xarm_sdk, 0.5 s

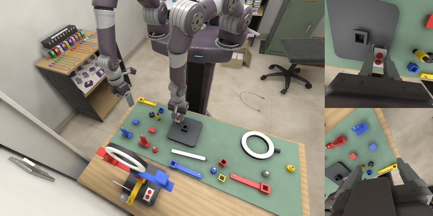R 435 -223 197, 0 0 -100, -33 -94 0, 94. L 361 40 66, 0 0 -100, 0 -100 0, 29. Base. Camera 809 227 765, -53 -33 -78, -41 90 -11
right.set_servo_cartesian([435.2, -222.6, 197.0, -180.0, 0.2, -19.2])
right.set_gripper_position(850)
left.set_servo_cartesian([361.2, 40.2, 65.8, -179.8, -0.2, -0.2])
left.set_gripper_position(260)
base.move(0.0, 0.0, 0.0)

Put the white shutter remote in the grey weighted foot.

right.set_servo_cartesian([435.1, -222.4, 197.0, -180.0, 0.2, -19.2])
left.set_servo_cartesian([359.0, 43.1, 43.9, -179.9, -0.4, -0.2])
left.set_gripper_position(172)
base.move(-0.1, 0.1, 0.0)
